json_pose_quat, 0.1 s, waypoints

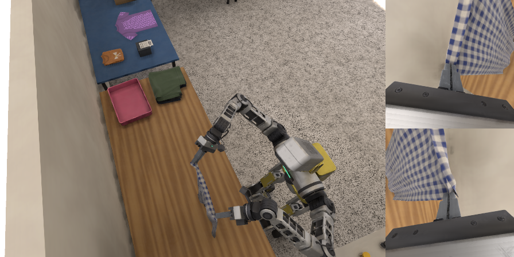R 565 -139 1296, 76 36 -54, 57 2 82, 2. L 554 129 1304, 79 -30 -54, -57 -2 -82, 2. Base. Camera 682 345 2393, -13 -51 -85, -94 33 -5
{"right": {"position": [0.565, -0.139, 1.296], "rotation": [0.210, 0.547, 0.684, 0.434], "gripper": 0.002}, "left": {"position": [0.554, 0.129, 1.304], "rotation": [0.227, -0.574, 0.662, -0.425], "gripper": 0.002}, "base": [0.000, 0.000, 0.000]}

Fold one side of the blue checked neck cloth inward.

{"right": {"position": [0.613, -0.140, 1.293], "rotation": [0.217, 0.545, 0.681, 0.439], "gripper": 0.000}, "left": {"position": [0.603, 0.129, 1.301], "rotation": [0.235, -0.572, 0.659, -0.429], "gripper": 0.000}, "base": [0.000, 0.000, 0.001]}
